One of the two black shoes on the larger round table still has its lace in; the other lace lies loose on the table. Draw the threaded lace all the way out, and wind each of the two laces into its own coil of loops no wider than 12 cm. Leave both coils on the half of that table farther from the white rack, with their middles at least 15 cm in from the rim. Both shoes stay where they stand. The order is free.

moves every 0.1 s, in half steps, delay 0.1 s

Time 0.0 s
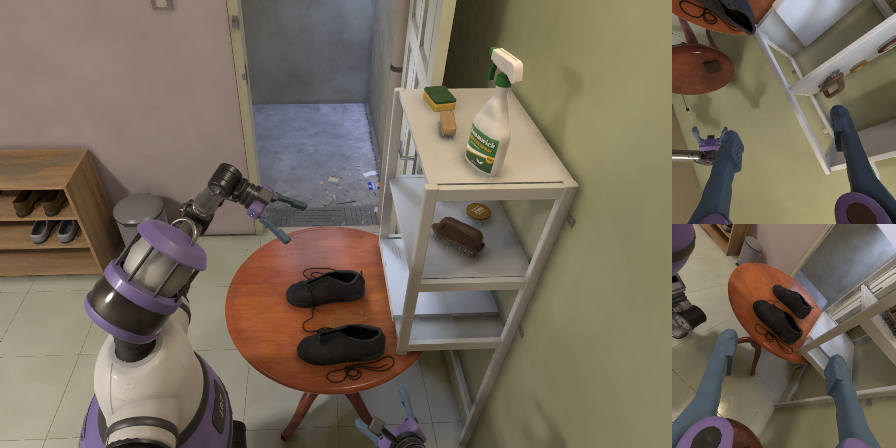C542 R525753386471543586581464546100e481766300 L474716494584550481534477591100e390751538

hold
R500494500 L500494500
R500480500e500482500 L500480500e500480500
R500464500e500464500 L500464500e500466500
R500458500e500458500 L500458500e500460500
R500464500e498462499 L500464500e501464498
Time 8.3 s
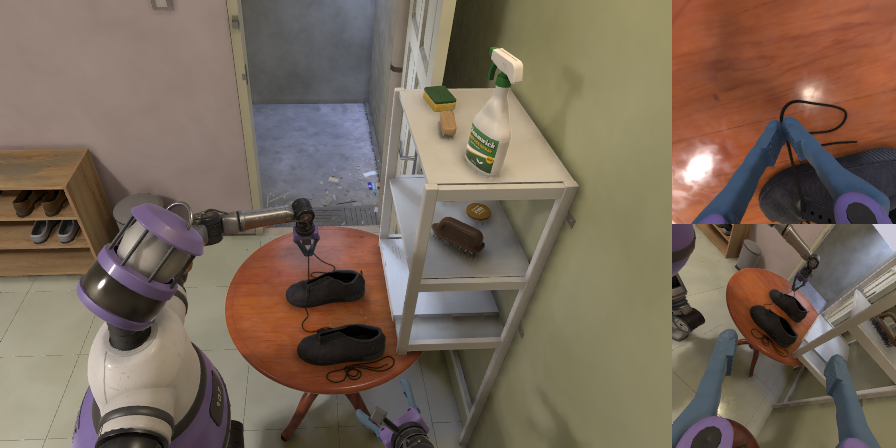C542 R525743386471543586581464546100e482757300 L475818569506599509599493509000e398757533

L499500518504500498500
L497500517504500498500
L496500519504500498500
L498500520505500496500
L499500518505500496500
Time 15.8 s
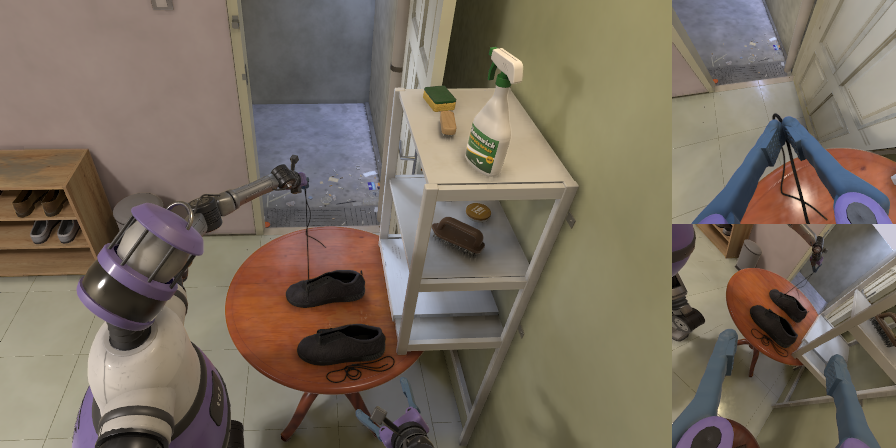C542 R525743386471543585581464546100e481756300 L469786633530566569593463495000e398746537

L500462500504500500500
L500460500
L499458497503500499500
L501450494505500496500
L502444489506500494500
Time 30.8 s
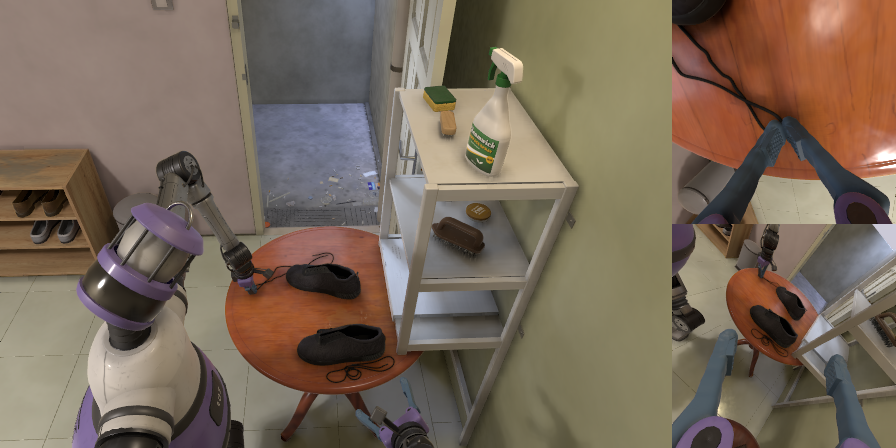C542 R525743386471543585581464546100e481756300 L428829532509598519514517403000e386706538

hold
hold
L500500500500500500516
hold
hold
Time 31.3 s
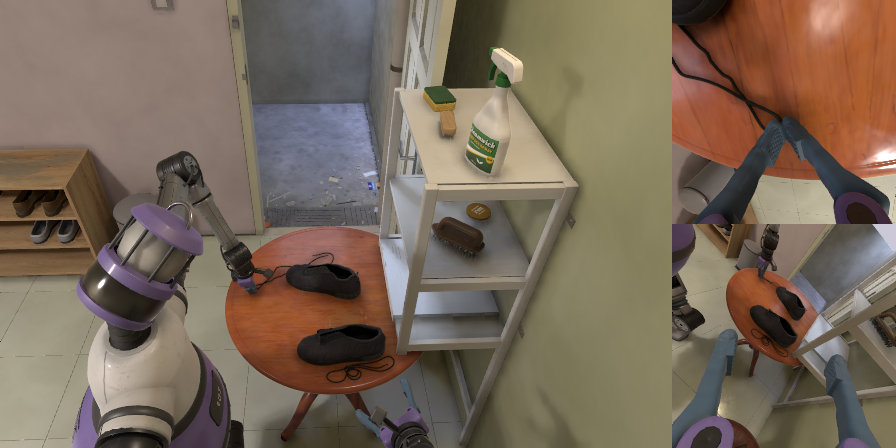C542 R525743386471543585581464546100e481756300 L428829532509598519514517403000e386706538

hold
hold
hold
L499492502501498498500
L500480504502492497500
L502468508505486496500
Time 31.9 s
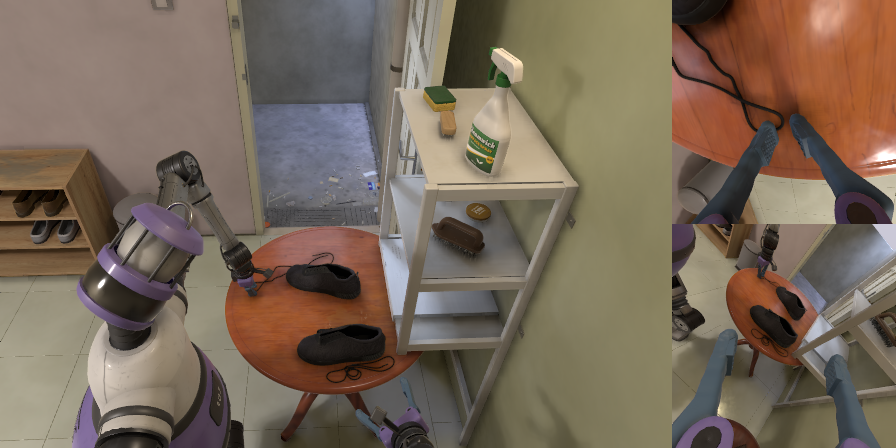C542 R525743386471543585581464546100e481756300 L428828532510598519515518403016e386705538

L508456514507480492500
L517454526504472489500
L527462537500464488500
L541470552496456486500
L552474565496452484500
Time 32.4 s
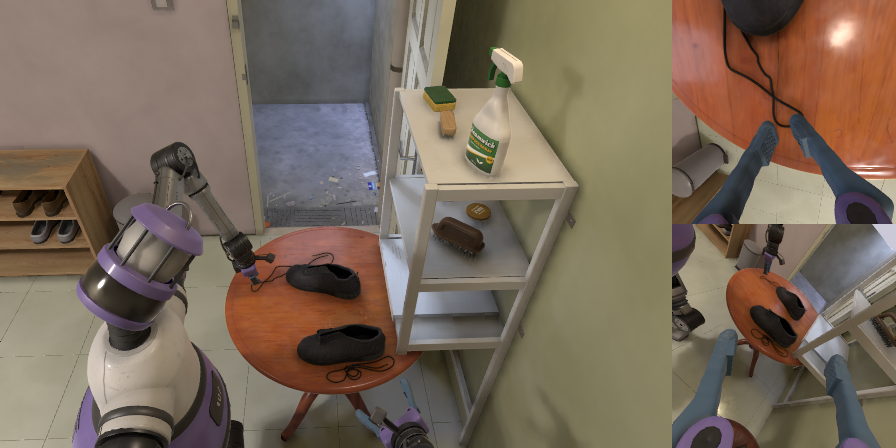C542 R525743386471543586581464546100e481756300 L431818538512596525538519409016e385696535

L558476571494450483500
L563478570494450483500
L569484568491450488500
L573494562484448495500
L576504552478448501500
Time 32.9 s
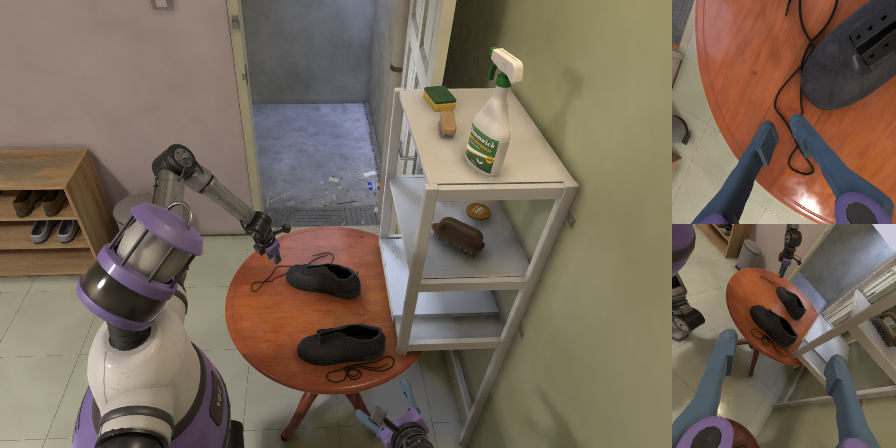C542 R525743386471543586581464545100e481756300 L450811558513596524580504441016e385707538

L574508544476452505500
L567510540478454506500e529684494
L563512535479456504500
L563508528484464504500
L546506520488474505500
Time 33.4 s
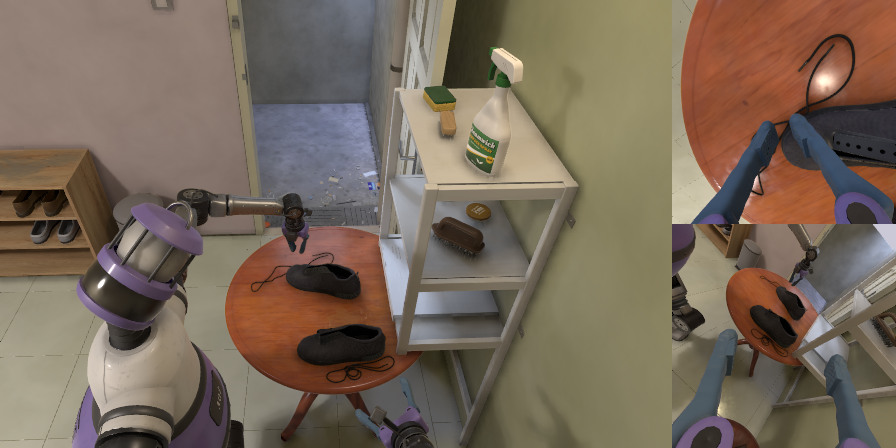C542 R525743386471543585581464546100e481756300 L469814569502600504598498481016e397748536

L530504516494482503500
hold
hold
L499498502
hold
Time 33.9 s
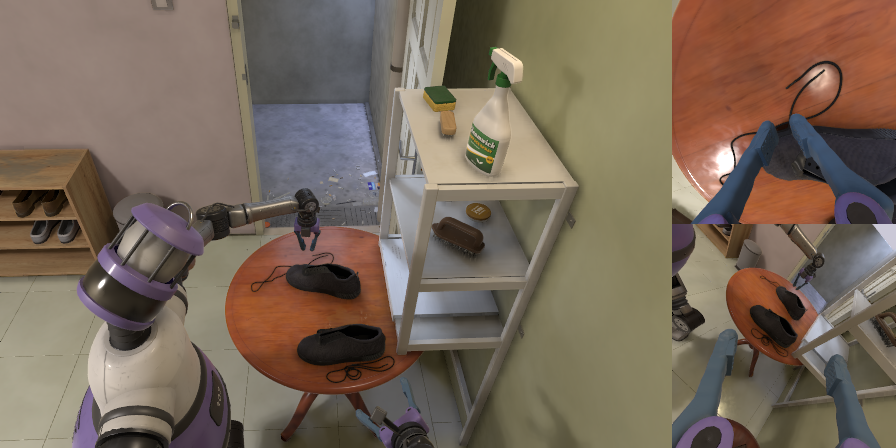C542 R525743386472543586581464545100e481756300 L474814572500600499600500492016e404752534

hold
L503514499
L505532496500502500500
L509550493500504500500
L511558490500506500500
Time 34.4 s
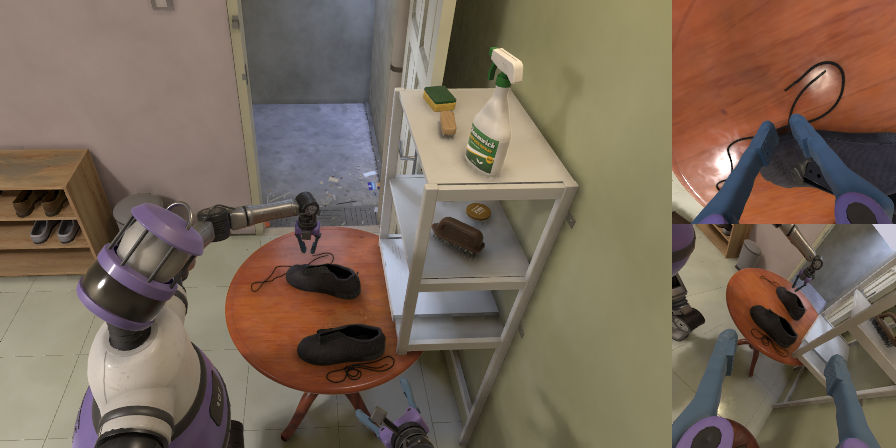C542 R525743386471543585581464546100e481756300 L475819571500600500600500491016e405753534

L509546484
L505528475
L504512470
L503502467
L503500467500494500500
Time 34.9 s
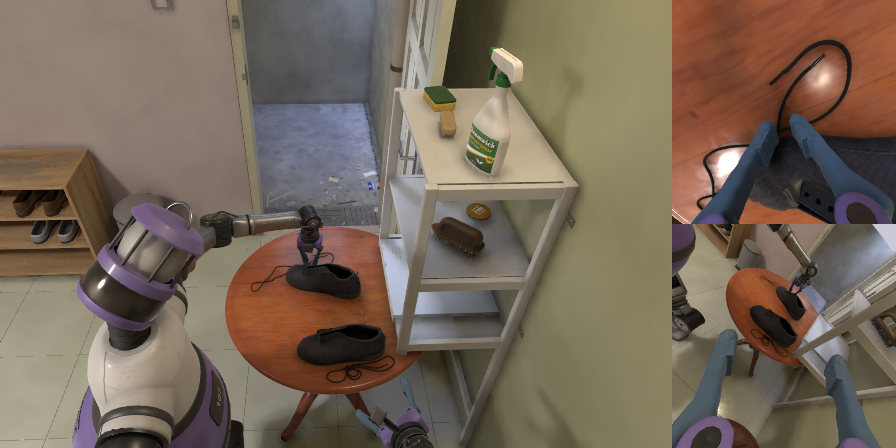C542 R525743386471543585581464546100e481756300 L477828564500600500599500489016e405757532

L502500469500488500500
L501500466500486500500
L501500466500488500500
L501500466498488499500
L501500466498488499500e490508497
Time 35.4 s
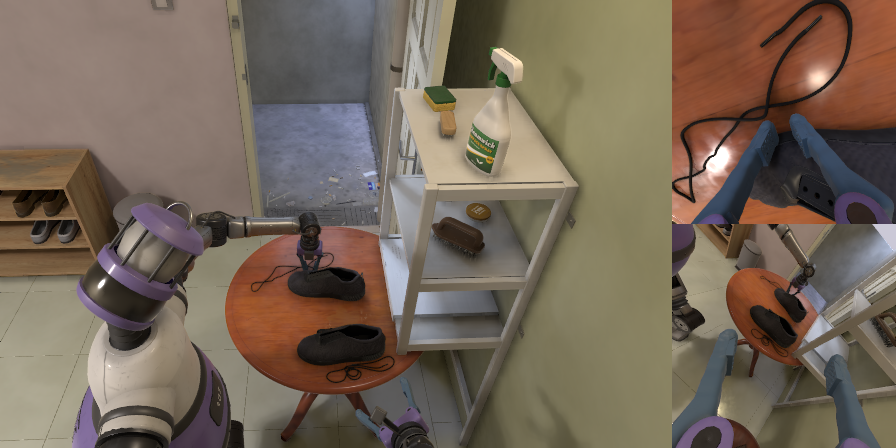C542 R525743386471543585581464546100e481756300 L477828556500600501600500499016e403757532

L502500464500490500500
L502502464500490500500
L501502466497490501500
L503502472497490501500
L502494492500490500500
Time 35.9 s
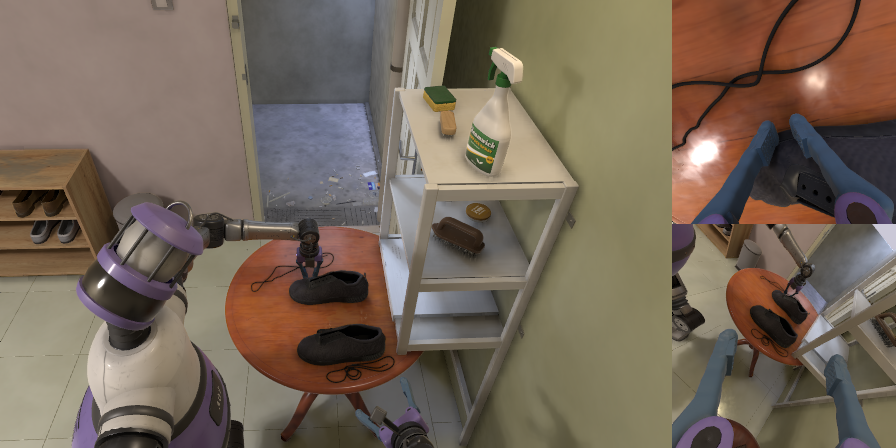C542 R525743386471543585581464546100e481756300 L478827547500600500600500510016e400758532

L500488512500492500500
L500490516
hold
hold
hold
L500498507500480500500
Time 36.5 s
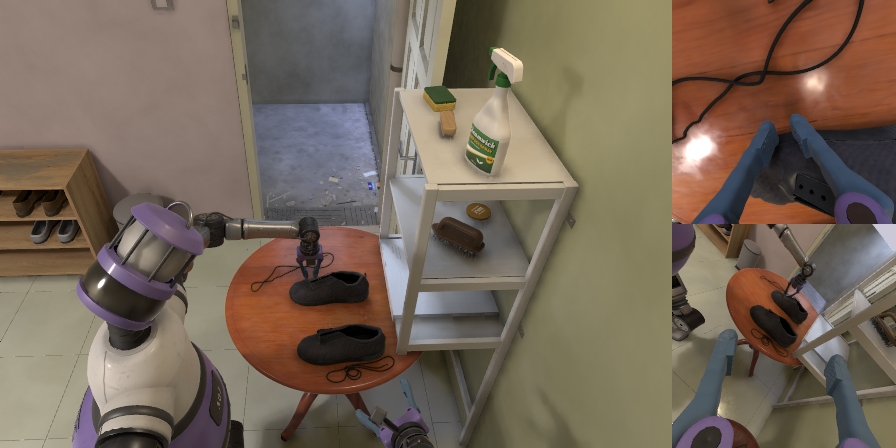C542 R525743386471543585581464546100e481756300 L478826549500600500599500514016e400758532

L500494516500458500500
L500492523500434500500
L502492529500416500500
L501492533500406500500
L503492534500404500500e513512494
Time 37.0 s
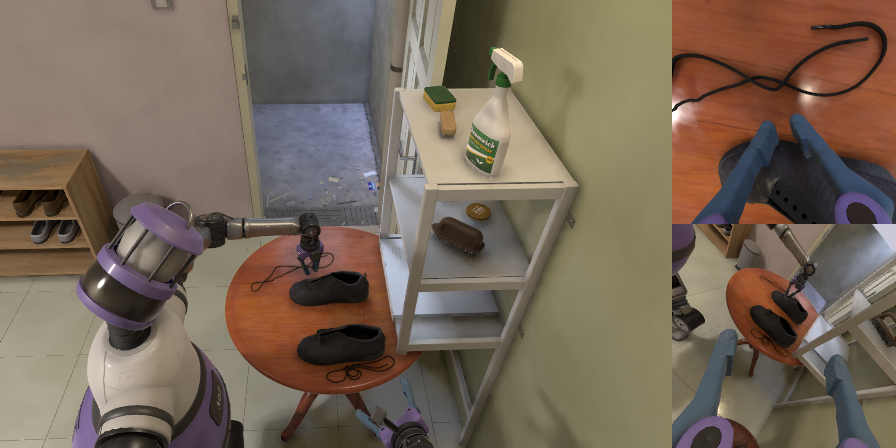C542 R525743386471543586581464546100e481756300 L478824554500600500576500565016e402759531

L502496532500406500500e515516490
L502500532500404500500
L501502533500404500500
L504504533500406500500
L504504533502406501500
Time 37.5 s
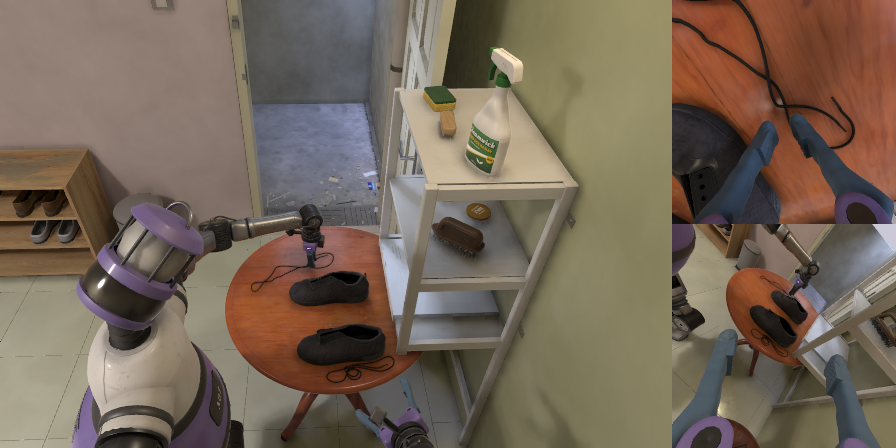C542 R525743386471543585581464546100e481756300 L479824563500600499504501600016e406761530

L503506530502408501500
L502506524501426498500
L501506517501448498500
L501506510502468501500e510508492
L501508503502482501500
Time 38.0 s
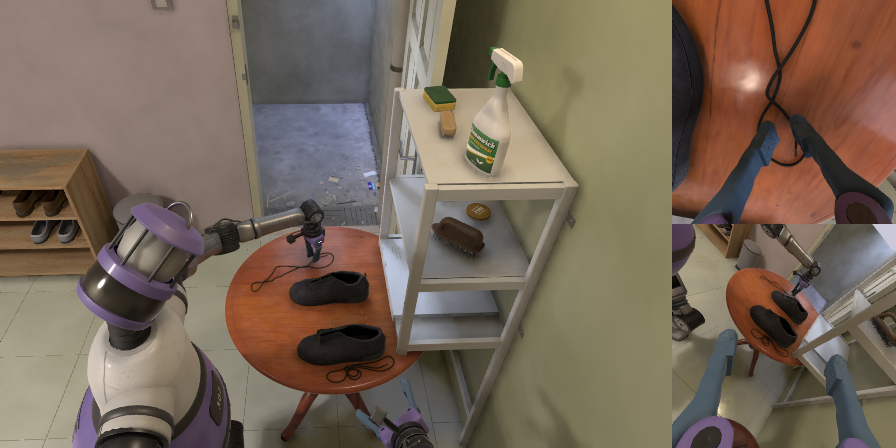C542 R525743386471543585581464546100e481756300 L479825570500600500435501576016e411762528

L500514500500486500500
L500516500500484500500
L500516500500486500500
L500516500
L500518500500498500500
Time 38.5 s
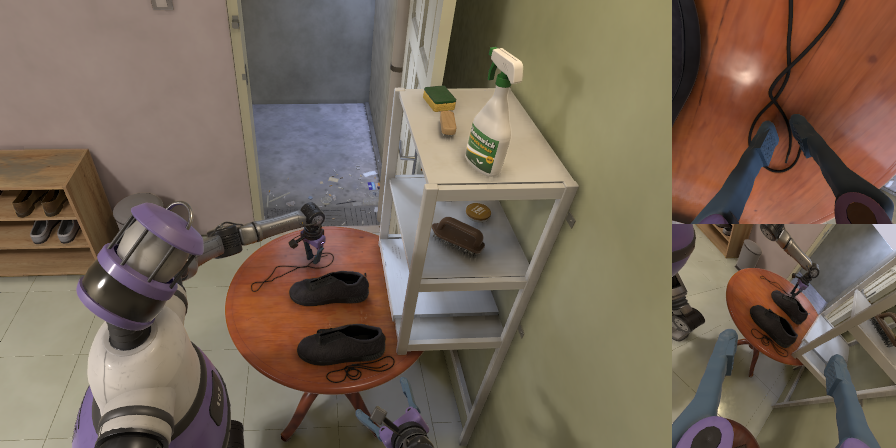C542 R525743386471543585581464546100e481756300 L479829570500600500424500565016e413764526

L500518500
hold
L500508500
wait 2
L500510500500500500492
L500510500500500500492
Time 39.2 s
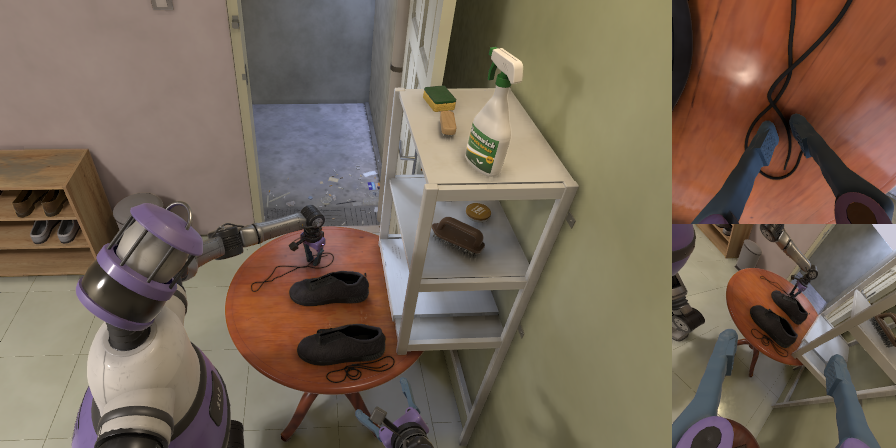C542 R525743386471543586581464545100e481756300 L479831570500600500423500564016e414765525

L500510500500500500493
L501508498500500500495
hold
hold
hold
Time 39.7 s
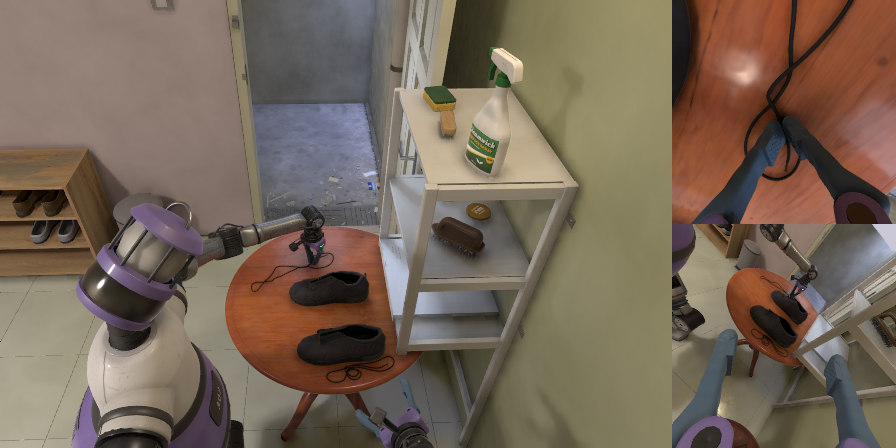C542 R525743386471543586581464546100e481756300 L479831570500600500423500564001e414765525

hold
L498492499501502498500
L495476497505504496500
L491452495509504493500
L487436490511504493500
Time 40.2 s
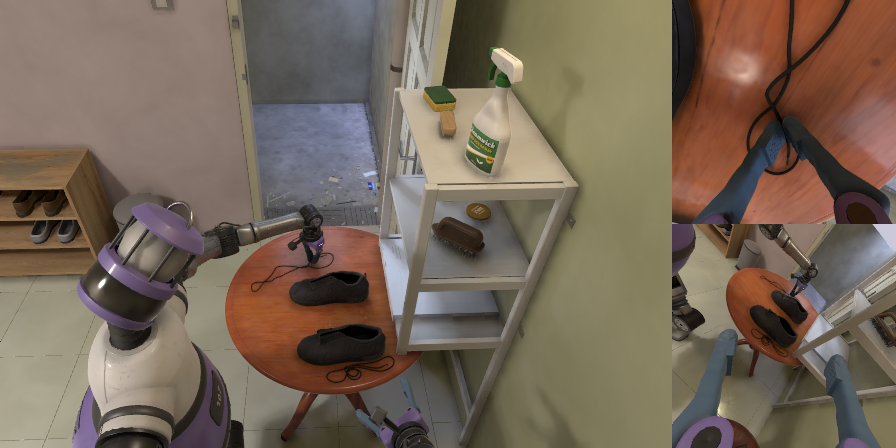C542 R525743386471543585581464546100e481756300 L479828570502600503424500565001e411765527

L480438483509506493500e439482520
L472446477506510497500
L462446466508520498500
L452442455510528499500e419454519
L445442444509532501500e420472506
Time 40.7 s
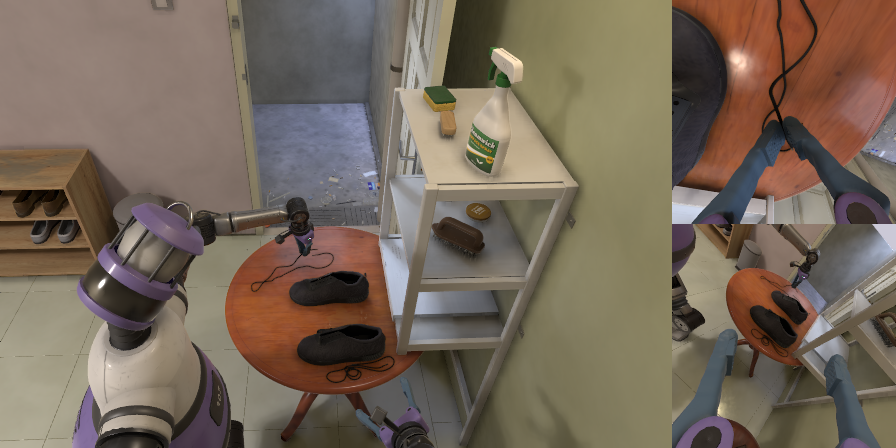C542 R525743386471543585581464546100e482756300 L471811563508599512433496574001e392758532

L441442439509532501500e423494492
L438442440511530502500e424496488
L440444437510532503500e431502483
L448460430507534504500e448512478
L460480426501532505500
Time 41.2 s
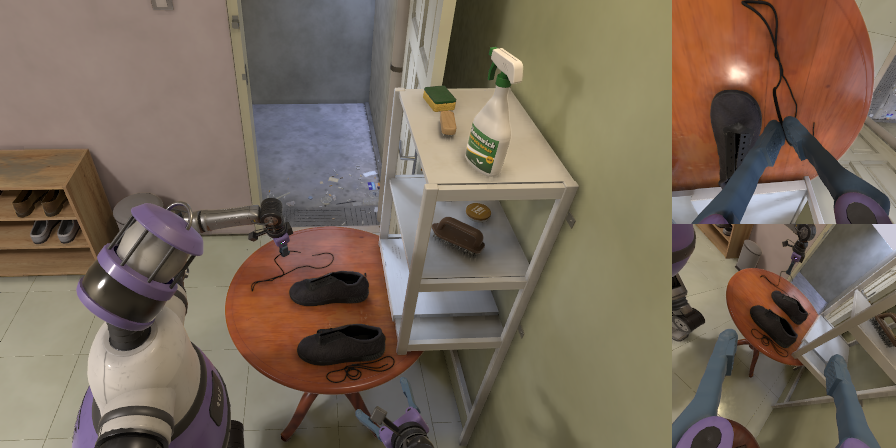C542 R525743386471543586581464546100e482757300 L455796546512597519458488590001e371755531

L475504420495532509500
L490522415490534513500
L501536412487534513500
L510544413488532512500
L516548419488532512500
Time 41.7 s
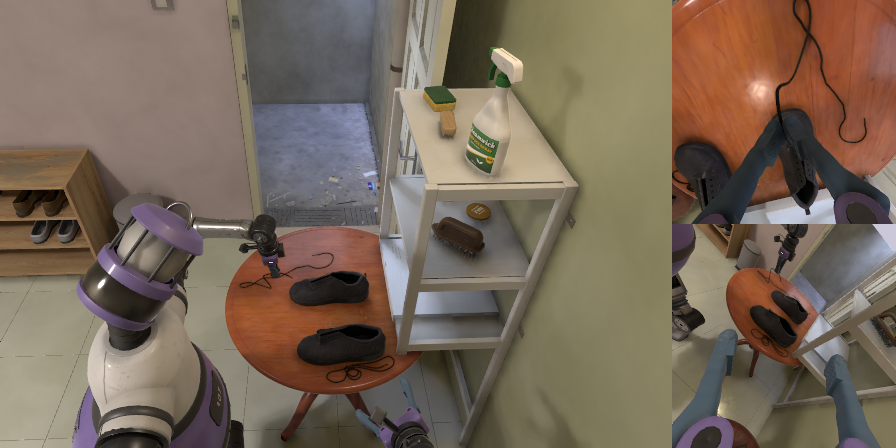C542 R525743386471543585581464546100e481756300 L451800522508599510489491599001e367755529

L526548429488530509500
L536552442492526505500e561496515
L546556453498522499500e554542495
L557558462501522494500e551572477
L565558469501522494500
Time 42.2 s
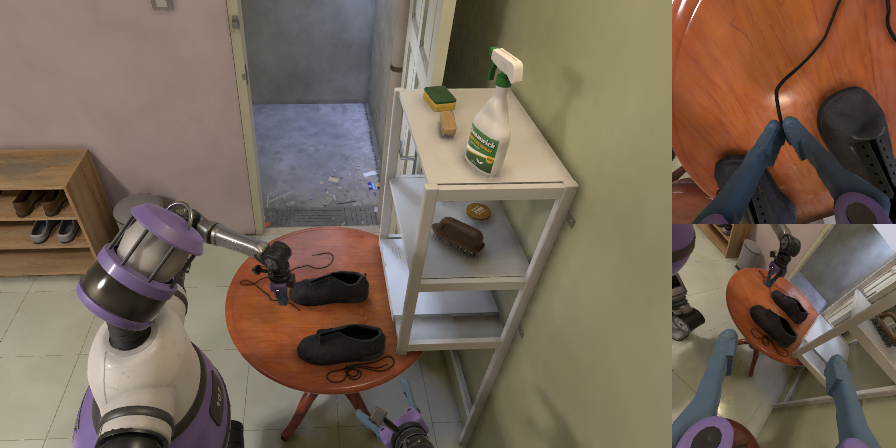C542 R525743386472543585581464546100e481757300 L461816505505600504517496598001e384759532

L565554473503520495500
L559552475503518495500
L546540481501514494500
L530526488500508496500
L515512495501504498500
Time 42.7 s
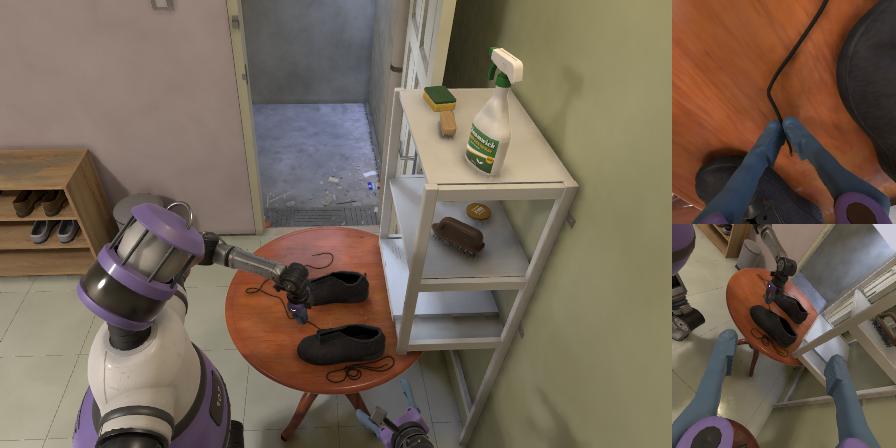C542 R525743386471543585581464546100e481756300 L475828499508600504531493595001e394771525

L505504499
hold
hold
hold
hold
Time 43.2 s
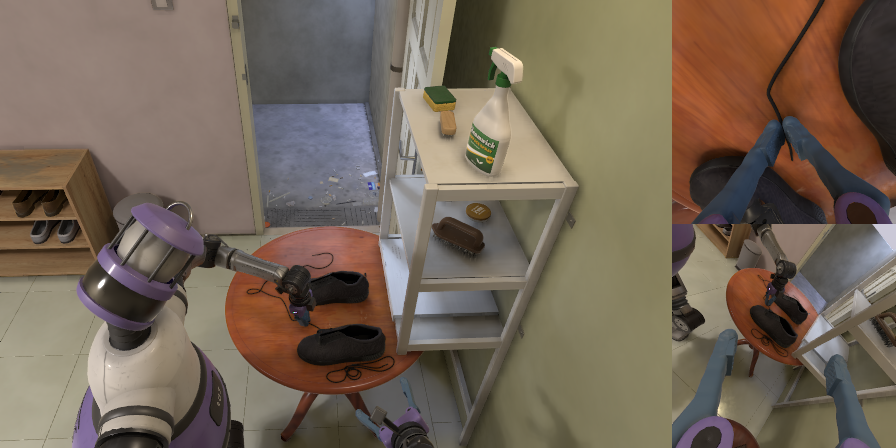C542 R525743386471543585581464546100e481756300 L476829498509599505532493595001e396772524

L495488504500498500500
L489472507500496500500
L480454514500494500500
L474438520499492502500
L471434529499490502500
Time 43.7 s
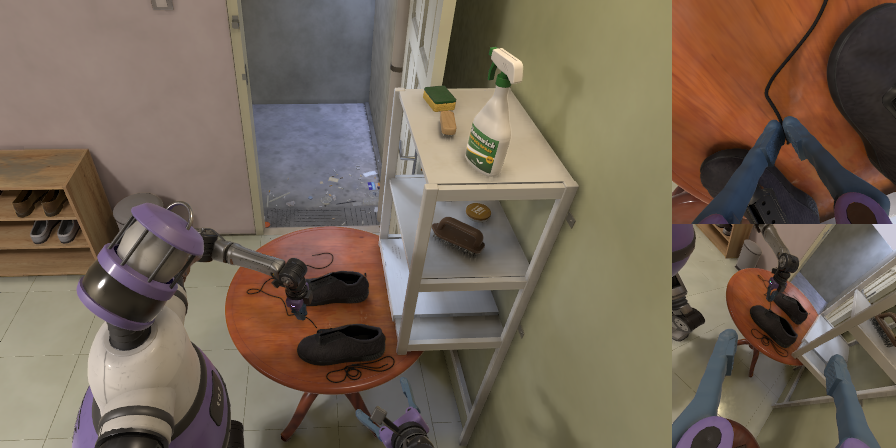C542 R525743386471543586581464546100e481756300 L472819501509599505527493596001e392766528

L469436540499490502500e469448528
L473442547501482498500
L473450549504472493500
L473452558508470491500e454432519
L472448563508470491500e449454507
